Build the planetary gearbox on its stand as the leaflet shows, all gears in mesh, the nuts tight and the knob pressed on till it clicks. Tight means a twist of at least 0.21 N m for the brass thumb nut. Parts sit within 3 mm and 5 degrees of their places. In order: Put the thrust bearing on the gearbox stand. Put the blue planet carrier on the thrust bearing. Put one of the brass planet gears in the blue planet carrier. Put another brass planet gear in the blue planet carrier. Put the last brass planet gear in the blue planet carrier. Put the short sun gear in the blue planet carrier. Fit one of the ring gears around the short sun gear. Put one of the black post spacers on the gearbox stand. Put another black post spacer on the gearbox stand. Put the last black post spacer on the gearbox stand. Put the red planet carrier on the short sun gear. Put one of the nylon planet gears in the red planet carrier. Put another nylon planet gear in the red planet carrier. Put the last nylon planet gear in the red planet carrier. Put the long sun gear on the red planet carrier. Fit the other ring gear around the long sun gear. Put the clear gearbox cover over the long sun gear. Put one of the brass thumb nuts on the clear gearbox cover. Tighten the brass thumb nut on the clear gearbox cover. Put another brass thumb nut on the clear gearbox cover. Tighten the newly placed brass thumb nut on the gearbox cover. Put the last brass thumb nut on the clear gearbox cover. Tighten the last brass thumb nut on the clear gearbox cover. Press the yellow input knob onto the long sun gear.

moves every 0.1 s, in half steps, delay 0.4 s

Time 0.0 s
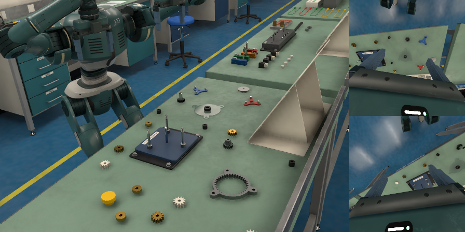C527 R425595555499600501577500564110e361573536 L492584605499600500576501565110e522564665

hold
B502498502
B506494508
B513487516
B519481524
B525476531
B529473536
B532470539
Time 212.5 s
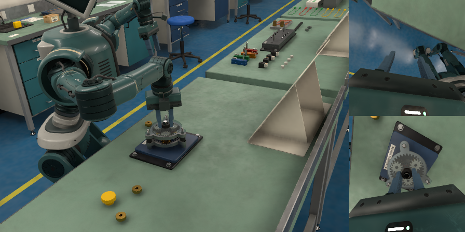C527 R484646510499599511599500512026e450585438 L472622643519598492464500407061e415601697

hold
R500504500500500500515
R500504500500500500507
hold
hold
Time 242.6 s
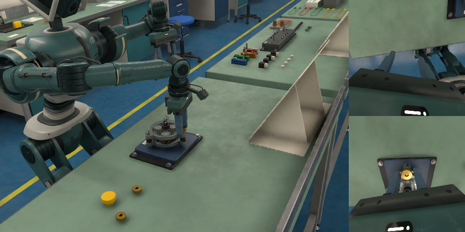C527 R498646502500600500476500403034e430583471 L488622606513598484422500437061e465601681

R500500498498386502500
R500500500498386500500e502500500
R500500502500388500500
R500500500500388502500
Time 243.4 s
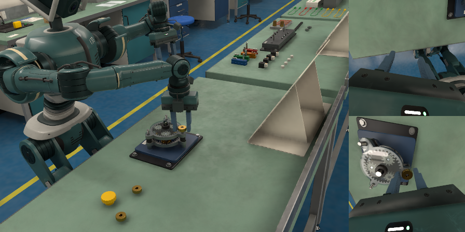C527 R498646502500600500600500493034e430586471 L488622606513598484422500437061e465601681

R500500500500388502500
R500500500498386502500
R500500500498396502481
R500500500500436500500
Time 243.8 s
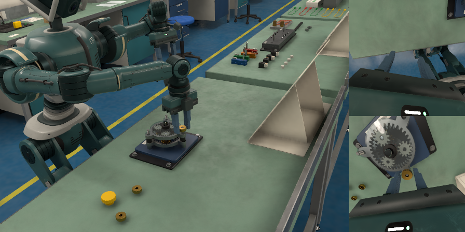C527 R498646502500600499570500571034e430588470 L488622606513598484422500437061e465601681

R500500500500478500500
hold
R500500502500508500500
R500500502500548500500
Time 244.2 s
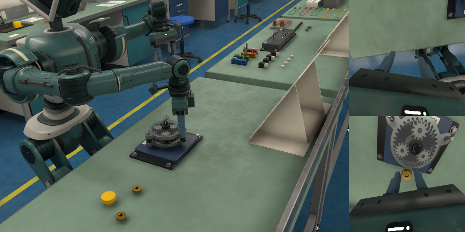C527 R498646502500600499494501600034e430589470 L488622606513598484422500437061e465601681

R500500502500590500500
R500500502500610498500e502490502
R500500500502612498500
R500500500502614498500
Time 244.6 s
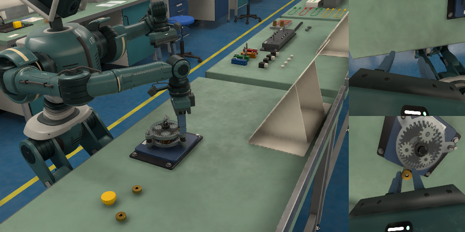C527 R498646502500600500486500599026e430589470 L488622606513598484422500437061e466601681

R500500500502614498500
R500500500502612498500
R500500500502612498500
R500500500500614498500e496488499
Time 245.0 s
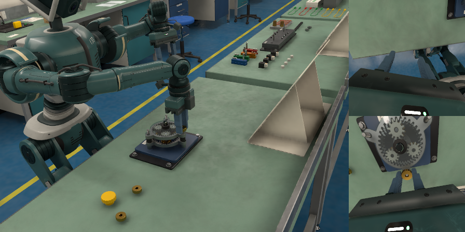C527 R498646502500600499559501581026e430588471 L488622606513598484422500437061e465601681

R500502500500614498500
R498502500500612498500
R498502500500612498500
R498502500500614498500
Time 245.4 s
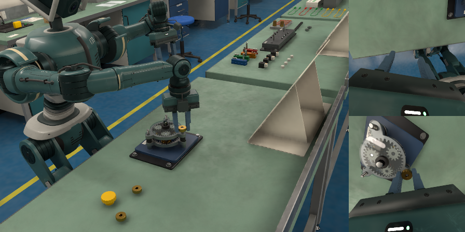C527 R498646502499600500600501507026e430587471 L488622606513598484422500437061e465601681

R498502500500614498500
R498502500500612498500
R498502500500612500500
R498502502500612500500e499488504
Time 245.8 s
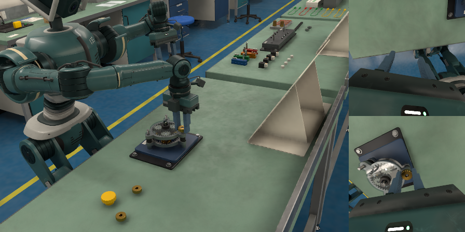C527 R498646502499600500570500429026e430585471 L488622606513598484422500437061e465601681

R498502502502614500500
R498502502502612500500
R498502502502612498500
R498502502502612498500
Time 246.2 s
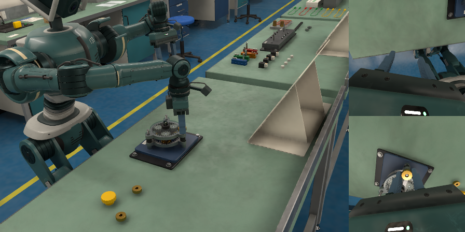C527 R498646502500600500491500400026e430584471 L488622606513598484422500437061e465601681

R498502502502612498500e499484504
R498500502502614498500
R498500502502604498500
R500500502500564500500
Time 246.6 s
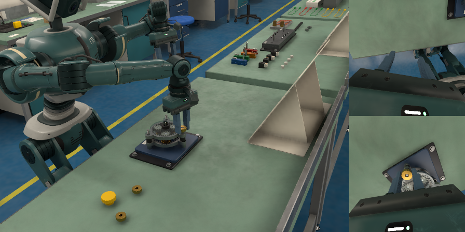C527 R498646502500600499418499443026e430582472 L488622606513598484422500437061e465601681

R500500502500522500500
hold
hold
R500500502500500500514
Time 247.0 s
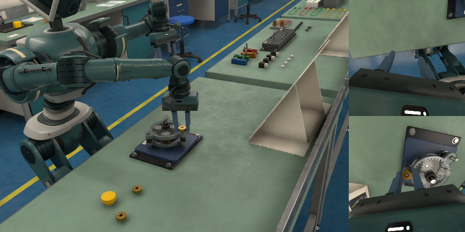C527 R498646502500600500403500523026e430579473 L488622606513598484422500437061e466601681

R500500502500500500508
hold
hold
hold
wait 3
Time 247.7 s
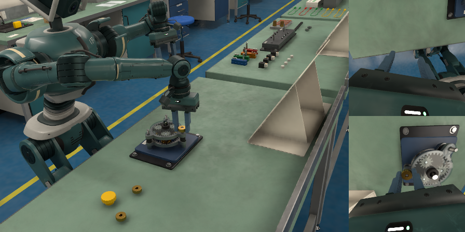C527 R498646502499600499406500533026e430578473 L488622606513598484422500438061e466601681

R500500500500474500500
R500500500500428500500
R500502500500398500500
R500500498498388500500
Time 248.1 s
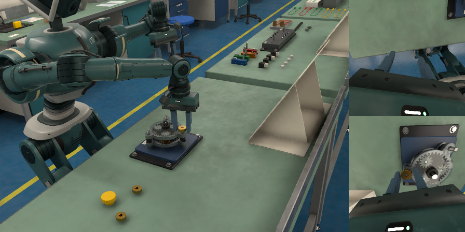C527 R498646503500600500405500533034e430578473 L488622606513598484422500437061e465601681

R500500500498386500500
R500500500498388502500
R500500500500388502500
R500500500500386502500
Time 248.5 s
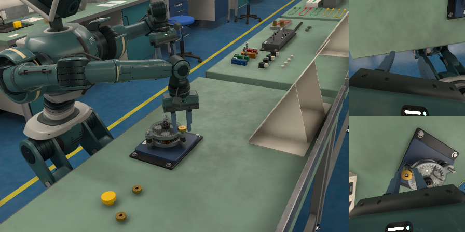C527 R498647502500600500403500476034e430580473 L488622606513598484422500437061e465601681

R500500500498388500500
R500500500498388500500
R500500500500386502500
R500500498500388502500
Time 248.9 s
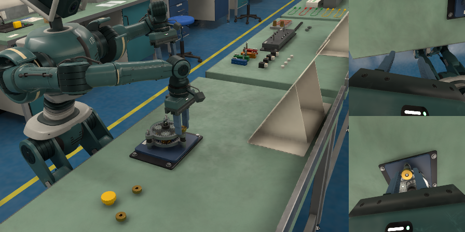C527 R498646502500600500456500410034e430583472 L488622606513598484422500437061e465601681

R500500500500388500500e500504498
R500500500500386500500
R500500500498388502500
R500500500498388502500
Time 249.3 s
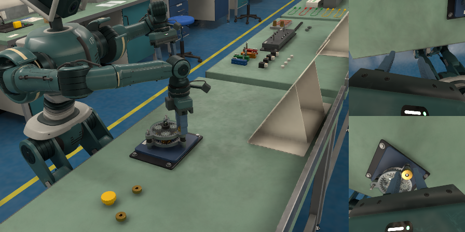C527 R498646502500600500540500408034e430585471 L488622606513598484422500437061e465601681

R500500500500388500500
R500500500500386500500
R500502500498388502500
R500500500498388502500
